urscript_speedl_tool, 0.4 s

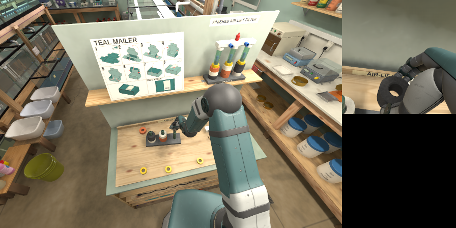R 29 750 537, -39 90 18, 22 -10 97, 48, tips 15 15 125, 22 78 125, 4 78 125. Base. Head 14 49. Camera 1808, 0 76 65, 100 0 0

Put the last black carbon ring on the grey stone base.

speedl(in_tool([-0.004, -0.018, 0.004, 0.00, 0.00, 0.00]), a=5)
rq_move(167)
set_thumb([0.003, -0.001, 0.000])
set_index([0.000, 0.000, 0.000])
set_middle([0.000, 0.000, 0.000])
set_base([0.000, 0.000, 0.000])
set_head([0.00, 0.00])
